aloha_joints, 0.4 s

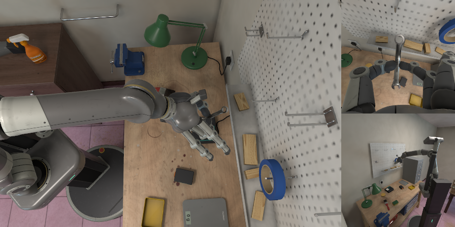R joints -70 10 -15 95 -15 36 88, 452 566 588, 46 53 -71, 80 -60 6, 6, tips 0 -17 157, 30 116 164, 0 12 160, -30 117 163. Torso joints 970. Camera 537 329 1281, -25 23 -94, 74 67 -4
[-1.230, 0.180, -0.254, 1.661, -0.265, 0.624, 1.528, 0.04, 0.000, -0.017, 0.157, 0.030, 0.116, 0.164, 0.000, 0.012, 0.160, -0.030, 0.117, 0.163, 0.970]

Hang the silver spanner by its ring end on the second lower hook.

[-1.181, 0.275, -0.239, 1.491, -0.195, 0.684, 1.496, 0.00, 0.000, -0.014, 0.156, 0.030, 0.120, 0.160, 0.000, 0.008, 0.158, -0.030, 0.117, 0.163, 0.970]
